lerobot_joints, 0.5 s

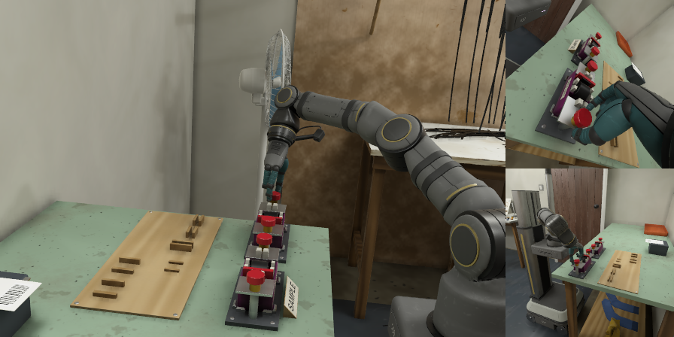R joints 70 64 49 38 -8 103 -109, 409 -340 86, 0 0 -100, 33 94 0, 23, tips 13 14 104, 12 64 105, 5 37 62. Torso joints 436. Base. Camera 386 771 485, 6 -95 -30, -99 -8 6
{"j1.pos": 69.5, "j2.pos": 63.8, "j3.pos": 49.3, "j4.pos": 37.9, "j5.pos": -8.1, "j6.pos": 102.8, "j7.pos": -108.8, "grip.pos": 29, "thumb_x.pos": 12.7, "thumb_y.pos": 14.5, "thumb_z.pos": 104.2, "index_x.pos": 12.2, "index_y.pos": 64.3, "index_z.pos": 105.4, "middle_x.pos": 5.0, "middle_y.pos": 36.6, "middle_z.pos": 61.9, "t1.pos": 435.7, "forward.pos": 0.0, "left.pos": 0.0, "turn_left.pos": 0.0}

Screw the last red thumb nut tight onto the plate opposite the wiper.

{"j1.pos": 73.9, "j2.pos": 60.3, "j3.pos": 49.7, "j4.pos": 46.1, "j5.pos": -5.7, "j6.pos": 95.7, "j7.pos": -103.4, "grip.pos": 9, "thumb_x.pos": 12.7, "thumb_y.pos": 23.5, "thumb_z.pos": 104.3, "index_x.pos": 12.7, "index_y.pos": 54.2, "index_z.pos": 105.4, "middle_x.pos": 5.0, "middle_y.pos": 36.5, "middle_z.pos": 61.6, "t1.pos": 435.7, "forward.pos": 0.0, "left.pos": -0.1, "turn_left.pos": 0.0}
